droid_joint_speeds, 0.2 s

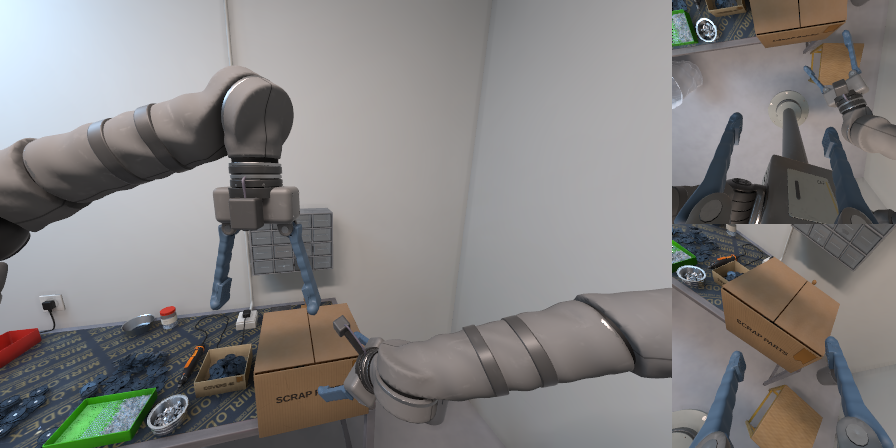R joints 113 15 -114 118 -152 57 -139, 535 117 305, 61 49 -62, 79 -41 46, 124. L joints 139 44 -94 106 -99 138 -155, 367 196 553, 0 0 -100, 17 -99 0, 124. Camera 110 24 730, 94 25 -21, 26 -97 0

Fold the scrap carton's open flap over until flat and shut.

[0.03, 0.02, 0.01, 0.04, 0.02, 0.01, 0.00, 0.00, 0.00, 0.00, 0.00, 0.00, 0.00, 0.00, 0.00, 0.00]
